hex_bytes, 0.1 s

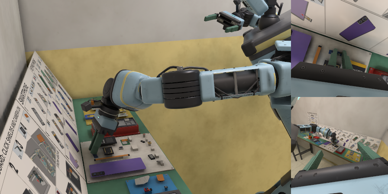R 308 140 1524, -75 7 -65, -63 -37 69, 110. L -191 485 1032, -41 90 -16, -35 1 93, 16. Base. Camera 501, -1 29 96, 100 4 0

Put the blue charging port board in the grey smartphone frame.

800800800800800800000800800800800800800ED8800800800
